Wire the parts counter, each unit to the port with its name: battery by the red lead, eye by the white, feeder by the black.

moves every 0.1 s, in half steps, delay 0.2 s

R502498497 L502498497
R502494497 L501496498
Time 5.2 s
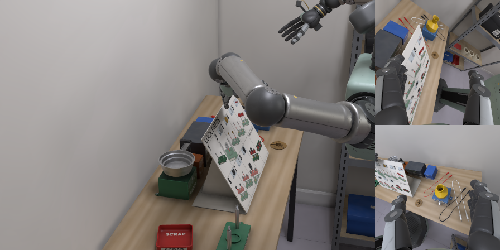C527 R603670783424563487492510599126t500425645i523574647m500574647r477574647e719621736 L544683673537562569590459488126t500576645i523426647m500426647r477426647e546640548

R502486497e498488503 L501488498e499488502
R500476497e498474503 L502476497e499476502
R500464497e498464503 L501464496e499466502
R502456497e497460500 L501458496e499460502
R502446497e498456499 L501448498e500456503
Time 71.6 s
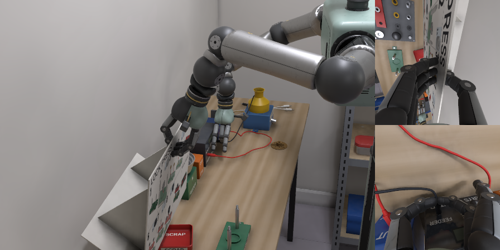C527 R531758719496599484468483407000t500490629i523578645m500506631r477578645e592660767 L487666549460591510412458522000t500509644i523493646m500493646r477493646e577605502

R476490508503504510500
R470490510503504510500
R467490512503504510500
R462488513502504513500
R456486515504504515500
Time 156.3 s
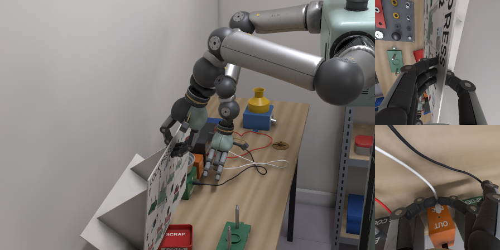C527 R522758667482598488468483407001t500489629i523589639m500507631r477590638e550639733 L487666548459591510412458522000t500509644i523493646m500493646r477493646e578605501

hold
hold
hold
hold
R504498502
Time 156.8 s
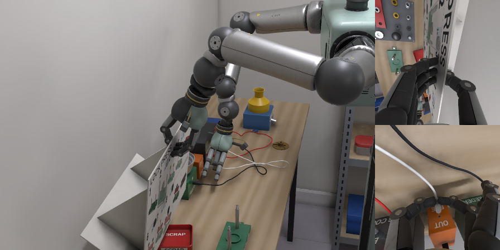C527 R522758667481598488468483407001t500489629i523589639m500507631r477590638e551639733 L487666548459591510412458522000t500509644i523493646m500493646r477493646e578605501

hold
hold
hold
R495496504499500498500
R489494506498500497500
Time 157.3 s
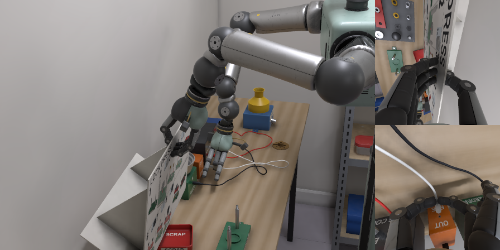C527 R522758667481598488468482407001t500489629i523589639m500507631r477590638e551639733 L487666548459591510412458522000t500509644i523493646m500493646r477493646e578605501

R489498506
R495502504
R497502502
R495502504500500500500
R495502504
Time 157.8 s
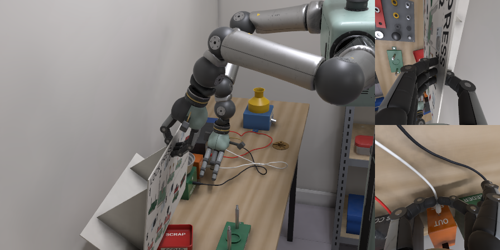C527 R519758668483598487468482407001t500489629i523589639m500507631r477590638e551639734 L487666548459591510412458522000t500509644i523493646m500493646r477493646e578605501

R495502504
R495500504
R495496504
R494494505i500501500
R492494506
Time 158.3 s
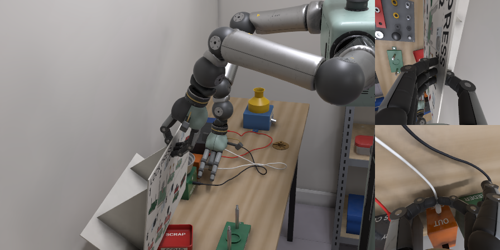C527 R518758668483598487468482407001t500489629i523589639m500507631r477590638e551640733 L487666548459591510412458522000t500509644i523493646m500493646r477493646e578605501

Ri500502499r500501499
Ri500502499r500502499
Ri500503498r500503498
hold
R492496503r500502499
R492496503i500501499
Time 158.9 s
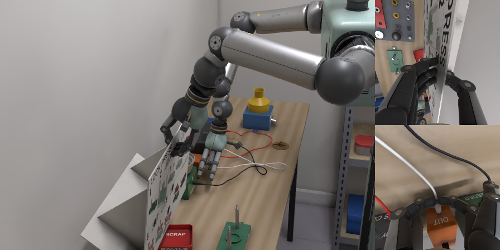C527 R517758669484598487468482407001t500489629i523592637m500507631r477592637e551640733 L487666548459591510412458522000t500509644i523493646m500493646r477493646e578605501

R489496506i500501499
R485494506
R482494509
R477494510
R474494509501502504500
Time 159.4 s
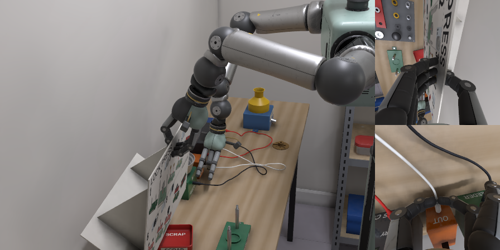C527 R516758669484598487468482407001t500489629i523594636m500507631r477594636e551640733 L487666548459591510412458522000t500509644i523493646m500493646r477493646e578605501

R472492509
R473492510t500505497m500493495e495490494
R468490511i500499501m500492495r500499500
R464490512502502506500
R458488514t500506496i500497502m500491494r500497502
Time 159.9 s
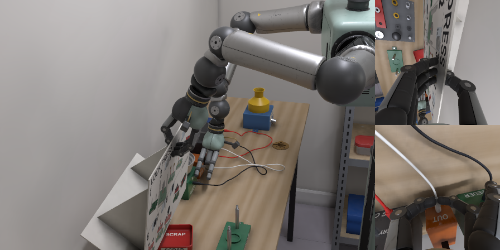C527 R515758669484598487468482407001t500489629i523594636m500507631r477594636e550639732 L487666548459591510412458522000t500509644i523493646m500493646r477493646e577605502

R455488516t500507496i500497502m500490494r500497502
Ri500497502m500489493
Rt500508495i500497502m500488492r500497502
hold
Rt500509494i500497502m500487491r500497502
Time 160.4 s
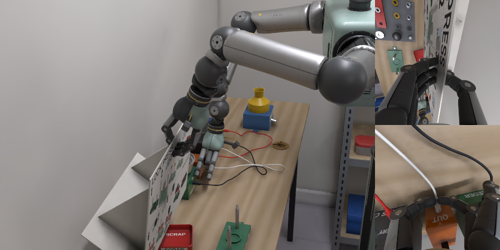C527 R515758669485598487468483407001t500489629i523591638m500507631r477591638e550639732 L488666548459591510412458522000t500509644i523493646m500493646r477493646e577605502

R456488515i500497502m500486490r500496502
R467490512
R477492510t500510494i500497502m500485490r500496502
R488494507t500511493i500497502m500484489r500497502
R495496504
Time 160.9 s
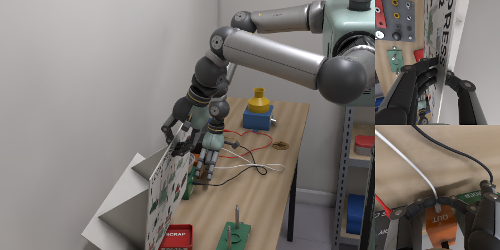C527 R515758669484598488468483407001t500489629i523587640m500507631r477587640e550639732 L487666548459591510412458522000t500509644i523493646m500493646r477493646e577605502

R501496502t500512493i500498501m500482488r500496502
R506496501
Rt500512492i500498501m500481486r500496502
Rt500513491i500497501m500480485r500496502
hold
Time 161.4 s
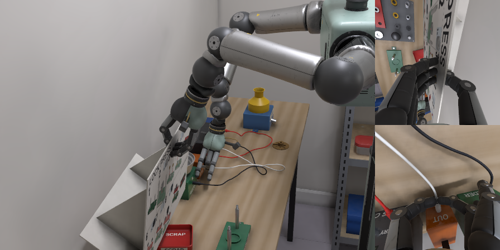C527 R515758669482598488468483407000t500489629i523584642m500507632r477583642e550639733 L486666549459591510412458522000t500509644i523493646m500493646r477493646e577605502

Ri500497501m500479485r500496502
Rt500513492i500497501m500480486r500498501
R503498500t500500506i500504498m500493502r500503499
Rt500469520i500513493m500532519r500510495
R501500502501500502500t500440516i500519489m500558516r500519488
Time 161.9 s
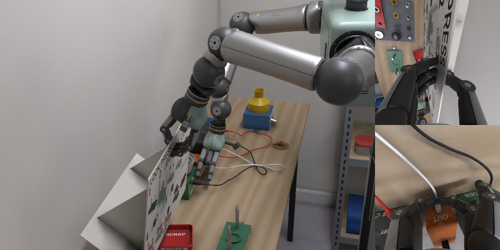C527 R515758669482598488468482407000t500490630i523580644m500507632r477580644e550639733 L487666548459591510412458522000t500509644i523493646m500493646r477493646e578605501

Rt500440508i500516489m500565507r500517489
Rt500460498i500511491r500513490
R502498503t500479495m500518496
Rt500491497
R506492501 L508494507
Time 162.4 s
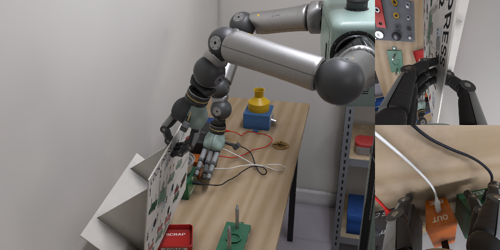C527 R515758669481598488468483407118t500433648i523599632m500568648r477599632e550640732 L487666548459591510412458522000t500509644i523493646m500493646r477493646e578605501

R518468497503502510500e498478504 L520496530499502498500
R529440496506504518500 L535496556498504494500
R536420508508504521500 L548496577498504491500
R536412525509504518500 L556496588497506490500e468458531
R533414548507502512500 L557496592497506490500
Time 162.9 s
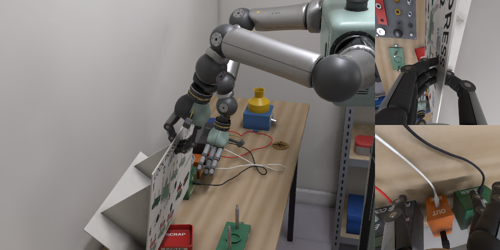C527 R518751668475596491468483407126t500425645i523602629m500574647r477602629e550635734 L490666554462592510411461524000t500509644i523494646m500493646r477493646e576603503

R526422568506502505500e528440551 L554496592498504491500
R523430578507502502500e540442557 L551496594498504491500
R522436583506502501500e550452563 L548496594497504492500
R521450592507502500500e562464569 L546496595497502492500
R520462597507502500500e570474570 L548496597498500491500
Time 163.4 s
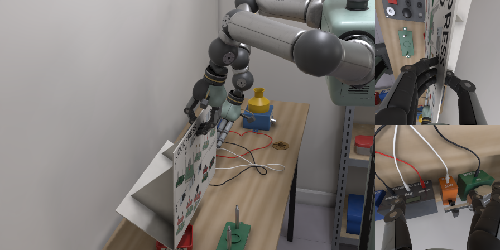C527 R525729682464593498467485407126t500424645i523602629m500574647r477602629e558620747 L504666579471595509409470528000t500509644i523494646m500493646r477493646e567592513

R522470599507502500500e582490573 L548498594498500491500
R520470600509502498500e587506570 L549500593497500492500
R518470601510504497500 L553502590498500491500
R518472601510504497500 L554504589497500490500
R520472600510504497500 L558510584496500488500t500477486r500513495
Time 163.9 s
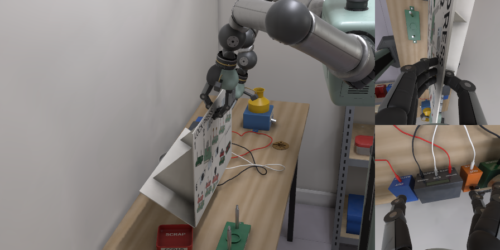C527 R530718709465593505466492406126t500424645i523602629m500574647r477602629e579615767 L517667606479598506407478530000t500509644i523494646m500493646r477493646e554580533

R520470600510504497500 L561510582496500485500
R519470598512502499500 L560510580496500485500e473490590
R518470597512502499500 L560512580498500487500e478494594
R520472597512504499500 L560510580498500487500e480502593
R519472598512504499500 L562514579496500485500e481508594
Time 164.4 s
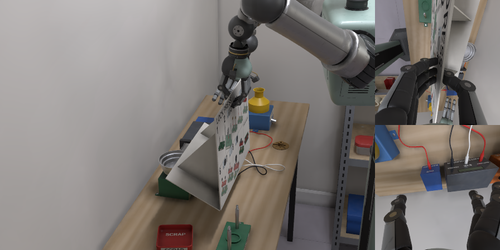C527 R535711738467593514463501407126t500424645i523602629m500574647r477602629e604616779 L533670630491600502405491530000t500509644i523494646m500493646r477493646e544575557

R515472596512504499500 L558524577496500485500e482516593
R512472596512504499500 L553536570496500485500
R510472597511504502500 L543558558496500485500
R509474596511504502500 L534574542496500485500
R506478578510502500500 L523570528497500490500
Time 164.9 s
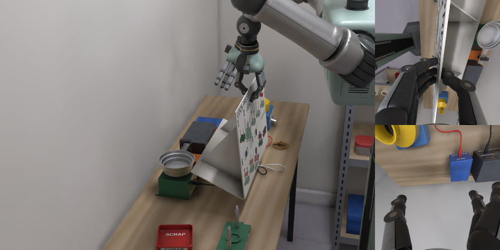C527 R539703766469592525460511409126t500424645i523602629m500574647r477602629e624622783 L549677653505600498405506530000t500509644i523493646m500493646r477494646e539579583

R504482555507502500500 L515554516500500493500
R503488528 L509528506
R502494506
R503496498 L502496496500500500500
R503498498501500502500
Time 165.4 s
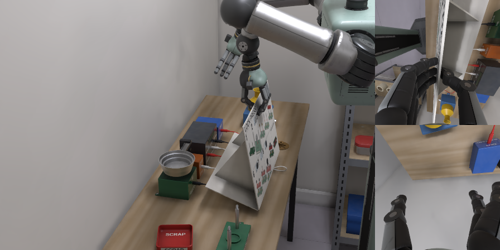C527 R541699785470590531459517411126t500424645i523602629m500574647r477602629e632625783 L555693661515599495406516530000t500508644i523493646m500493646r477494647e534591596

hold
Lt500478487r500513493
hold
R502496496
hold
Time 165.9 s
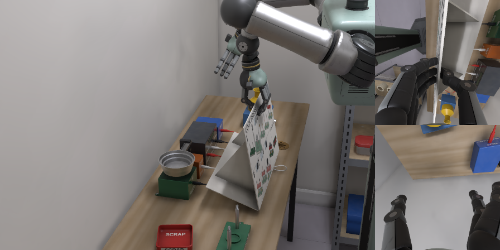C527 R541699786469590532458517411126t500424645i523602629m500574647r477602629e633626783 L555693661515599495406516530000t500508644i523493646m500493646r477494646e534591596

hold
hold
L498506497t500480489i500511495m500510496r500511495
L495516496t500484492i500509496m500508497r500509496
L494520495t500487494i500508497m500506498r500507497
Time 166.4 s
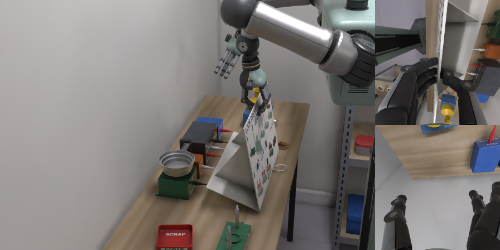C527 R541699785469590532458517411126t500424645i523602629m500574647r477602629e632625783 L555693661515599495406516530000t500508644i523493646m500493646r477494646e534591596

L492518496t500489495i500507497m500505498r500506497
L481514502t500491495
L469508508t500492496i500506497m500504498r500505498e502502513
L461508512m500504499e504502515
L458510511t500492497i500505498m500503499r500504499e502506516
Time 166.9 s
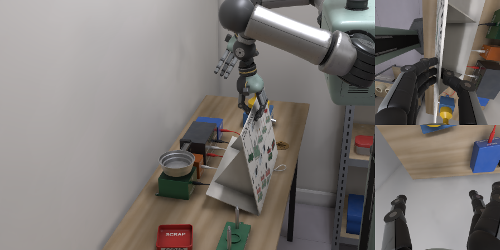C527 R541699785469590532458517411126t500424645i523602629m500574647r477602629e632625783 L552698661515599495406516530000t500509644i523493646m500493646r477494646e533594596

L458510511500500500500r500503499e500508517
L458510511t500493497m500503499e502508519
L458512511i500504498
L458514511
L461516512m500503499
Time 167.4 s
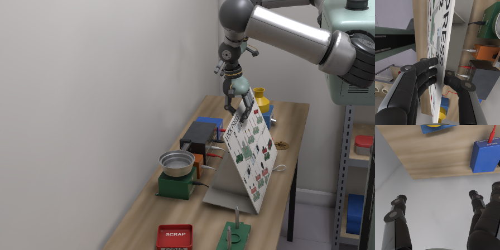C527 R541699785469590532458517411126t500424645i523602629m500574647r477602629e632626783 L540701664516599495406517530000t500510644i523493646m500493647r477493646e533595600

L467514510
L479508506
hold
hold
hold
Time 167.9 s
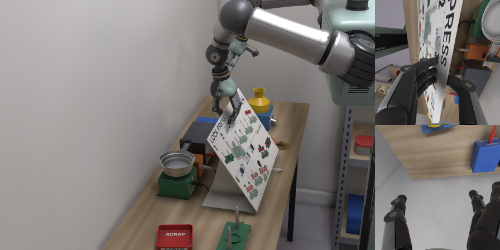C527 R541699786469590532458517411126t500424645i523602629m500574647r477602629e632626783 L530703668516599495406517530001t500511645i523493646m500492647r477492646e534598604

Lt500495498i500503499m500503499r500504499
Lt500498500i500501500m500501500r500501500
Lt500501500i500499500m500499500r500499500
hold
L502506496500500500500t500501500i500499500m500499500r500499500
Lt500501500i500499500m500499500
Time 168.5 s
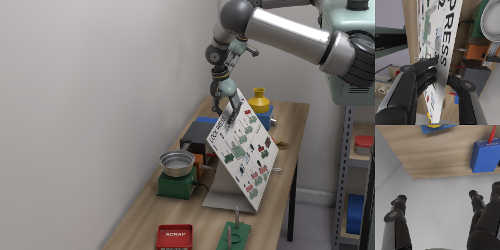C527 R541699785469590532458517411126t500424645i523602629m500574647r477602629e632626783 L530704668516599495406517530003t500511645i523492646m500491647r477491646e534598604

Lt500503500i500497500m500497500r500497500
Lt500507500i500492500m500492500r500493500
Lt500510500i500487500m500488500r500488500
Lt500512500i500484500m500484499r500485499
Lt500513500i500487500m500484499r500483499
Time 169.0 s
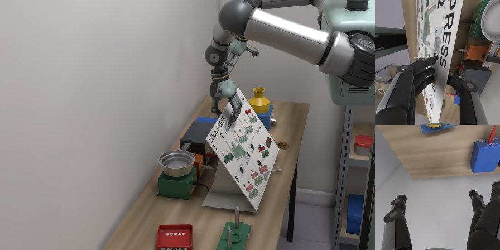C527 R541699785469590532458517411126t500424645i523602629m500574647r477602629e632626783 L530704667516599495406517530013t500516645i523486646m500485647r477485647e534598604

Lt500513500i500490500r500483498
Lt500513500i500491500m500492500r500483498
Lt500512500i500489500m500492501r500491500
Lt500512500i500488500m500491501r500495501
Lt500513500i500489500m500490500r500496502
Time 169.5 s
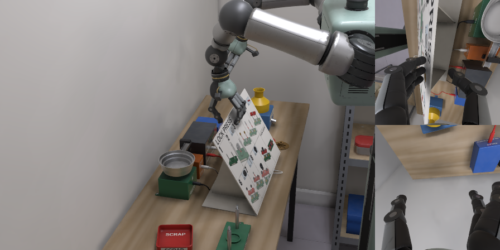C527 R541699785469590532458517411126t500424645i523602629m500574647r477602629e632626783 L530704667516599495406517530049t500533645i523467646m500467646r477460645e534598604

Lt500512500i500490500m500490500r500494501
Li500494500
hold
Lr500499500
hold
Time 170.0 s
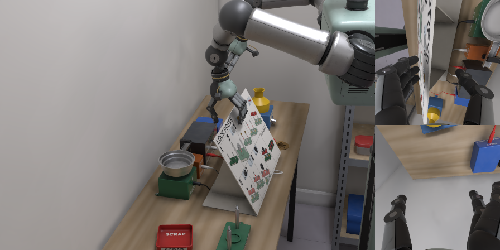C527 R541699785469590532458517411126t500424645i523602629m500574647r477602629e632626783 L530704667516599495406517530077t500548645i523453647m500454647r477453647e534598604

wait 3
L499494498
L487474502
L474450505
L464432492502500506500
L464426472504500509500
L476438441506500515500
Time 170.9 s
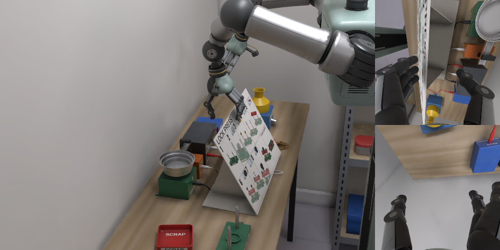C527 R541699785469590532458517411126t500424645i523602629m500574647r477602629e632626783 L527699668516599495406517530079t500549645i523453647m500453647r477452647e535595605

L486454415509500518500e503454400
L492464403510500520500e509458391
L494466405510500523500
L495466406510500523500
L494466412508498521500
